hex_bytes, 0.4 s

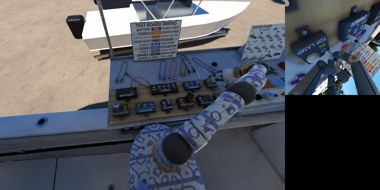R 509 576 560, -56 72 42, -57 -70 43, 19, tips 0 28 101, 12 2 144, -12 2 144. Base. Head -8 55. Camera 649, 0 82 58, 100 0 0

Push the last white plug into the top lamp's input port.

7FD7A37C986F7FE80FF7F800800800800800800800800800800800800800800
